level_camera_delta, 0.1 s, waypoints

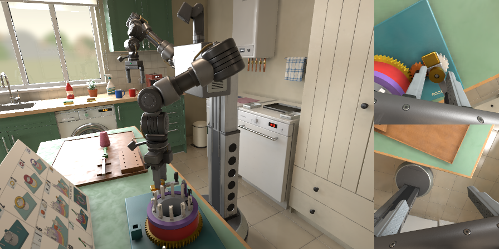R -320 135 1330, 0 100 0, -82 0 57, 110. L -106 404 638, 0 100 0, 30 0 95, 36. Base. Camera 482, -1 31 95, 100 4 0

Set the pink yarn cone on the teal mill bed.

R500500500500501500500 L499478501500499500500 B500500500
